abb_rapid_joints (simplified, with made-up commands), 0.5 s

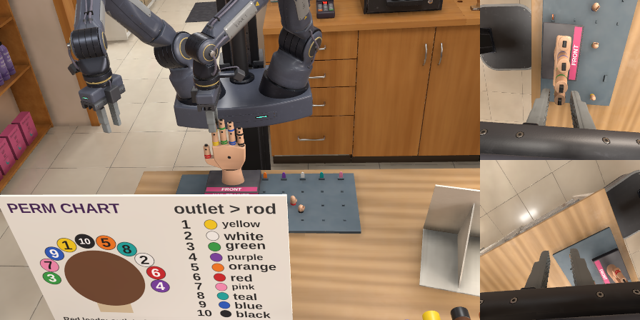R joints 35 23 39 86 -35 78 -51, 472 -331 1092, 0 0 -100, -87 49 0, 29. L joints -38 43 5 89 -20 63 -42, 407 -75 1029, 0 0 -100, 99 -11 0, 29. Torso joints 561. Camera 1580 64 1737, -81 -5 -58, 0 100 -9
T_ROB_R: MoveAbsJ [35.5,22.8,39.0,86.2,-35.0,78.3,-51.1], v10, fine, tool0;
T_ROB_R: g_MoveTo 28.5;
T_ROB_L: MoveAbsJ [-38.3,43.0,5.1,89.1,-20.4,63.5,-42.3], v10, fine, tool0;
T_ROB_L: g_MoveTo 28.5;
Set_torso [560.5];

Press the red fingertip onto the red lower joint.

T_ROB_R: MoveAbsJ [35.4,22.9,39.0,86.1,-35.1,78.4,-51.1], v10, fine, tool0;
T_ROB_L: MoveAbsJ [-29.3,36.2,8.9,87.1,-22.4,71.2,-66.1], v200, fine, tool0;
